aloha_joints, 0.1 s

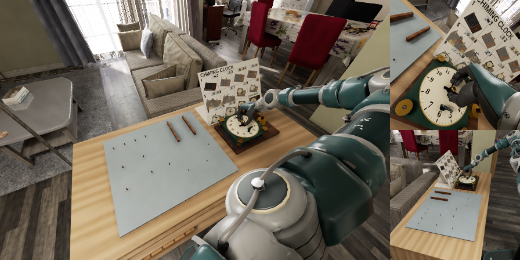R joints 54 114 -94 91 122 -18 -22, 286 -649 104, -1 1 -100, 94 -34 -1, 24, tips 15 28 124, 24 66 125, 6 66 125, -10 40 66, -22 39 59. Torso joints 650. Base. Head -49 47. Camera 103 -66 641, 45 -51 -73, -75 -66 0
[0.934, 1.985, -1.632, 1.597, 2.137, -0.308, -0.386, 0.25, 0.015, 0.028, 0.124, 0.024, 0.066, 0.125, 0.006, 0.066, 0.125, -0.010, 0.040, 0.066, -0.022, 0.039, 0.059, 0.650, 0.000, 0.000, 0.000, -0.849, 0.822]

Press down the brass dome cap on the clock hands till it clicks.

[0.924, 2.001, -1.605, 1.607, 2.128, -0.325, -0.373, 0.25, 0.015, 0.027, 0.124, 0.024, 0.066, 0.125, 0.006, 0.067, 0.125, -0.010, 0.040, 0.066, -0.021, 0.039, 0.058, 0.650, 0.000, 0.000, 0.001, -0.847, 0.822]
